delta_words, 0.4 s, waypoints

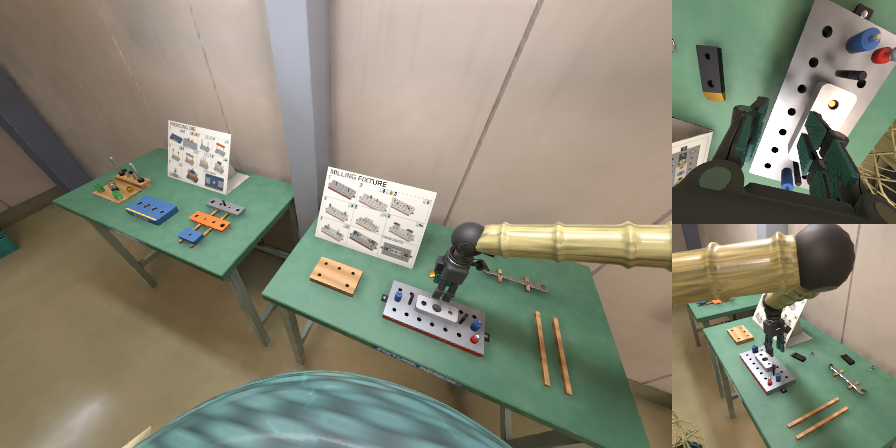R 338 698 422, 0 100 -1, -33 -1 -94, 47. Base. Camera 1645, 0 70 71, 100 0 0

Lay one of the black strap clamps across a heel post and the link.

R right 55 down 45 away 112 ccw 13 B500500500
